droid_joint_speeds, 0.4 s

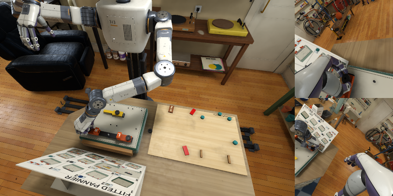R joints 113 69 -67 128 -88 101 -122, 408 -265 451, 0 0 -100, 100 0 0, 96, tips 15 -12 123, 21 106 124, 4 106 125, -13 107 122, -28 104 102. L joints 75 14 -88 72 66 -48 18, 639 -61 109, 0 -1 -100, -70 71 0, 22, tips 17 -28 124, 23 -65 125, 5 -64 125, -10 -43 56, -22 -42 51. Torso joints 786. Base. Camera 889 315 772, -61 -13 -78, -21 98 -1

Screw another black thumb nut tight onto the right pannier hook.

[0.00, -0.01, 0.00, 0.00, 0.00, 0.00, 0.00, 0.00, 0.000, 0.000, 0.000, 0.000, 0.000, 0.000, 0.000, 0.000, 0.000, 0.000, 0.000, 0.000, 0.000, 0.000, 0.000, -0.03, -0.13, -0.01, 0.17, -0.89, -0.60, 1.67, 0.72, 0.000, 0.004, 0.000, -0.001, -0.004, 0.000, 0.000, -0.007, 0.000, 0.000, 0.000, 0.000, 0.000, 0.000, 0.000, 0.000, 0.000, -0.001, -0.002]
